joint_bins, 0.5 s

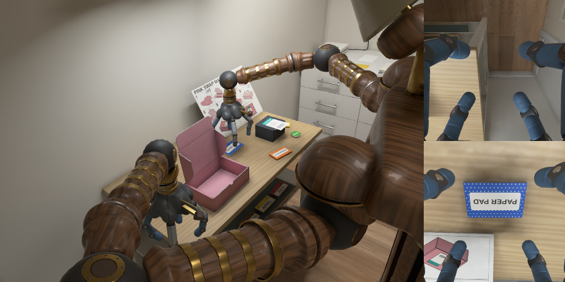R joints 43 97 -102 85 98 -79 -6, 771 -275 889, 0 0 -100, 68 73 0, 138, tips 0 -79 179, 79 0 179, 0 79 179, -79 0 179. L joints 80 108 -90 135 103 -77 8, 472 352 978, 0 0 -100, -70 71 0, 93, tips 0 56 179, 56 0 179, 0 -56 179, -56 0 179. Torso joints 225. Base. Camera -56 696 1683, 60 -59 -54, -75 -66 -10

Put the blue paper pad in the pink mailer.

122 113 115 118 117 142 126 180 128 128 128 128 128 128 128 128 128 128 128 128 128 128 128 129 127 128 128 121 128 128 128 128 128 128 128 128 128 128 128 128 129 128 128 128
